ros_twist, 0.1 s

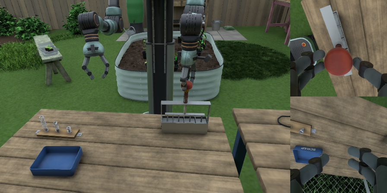R 586 -196 257, 31 13 -94, -39 92 0, 31, tips 0 -25 145, 12 24 146, -12 24 146. L 598 197 242, 0 0 -100, 96 -27 0, 46, tips 0 32 145, 12 -31 146, -12 -31 147. Base. Camera 1347 181 618, -84 -18 -50, -19 98 -4

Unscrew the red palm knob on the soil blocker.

right_twist: {linear: {x: 0.000, y: 0.000, z: 0.000}, angular: {x: 0.00, y: 0.00, z: 0.00}}
right_gripper: {position: 0.032}
right_thumb: {thumb_x: 0.000, thumb_y: 0.000, thumb_z: 0.000}
right_index: {index_x: 0.000, index_y: 0.000, index_z: 0.000}
right_middle: {middle_x: 0.000, middle_y: 0.000, middle_z: 0.000}
left_twist: {linear: {x: 0.000, y: 0.000, z: 0.000}, angular: {x: 0.00, y: 0.00, z: -1.03}}
left_gripper: {position: 0.050}
left_thumb: {thumb_x: 0.000, thumb_y: 0.000, thumb_z: 0.000}
left_index: {index_x: 0.000, index_y: 0.000, index_z: 0.000}
left_middle: {middle_x: 0.000, middle_y: 0.000, middle_z: 0.000}
cmd_vel: {linear: {x: 0.000, y: 0.000}, angular: {z: 0.00}}
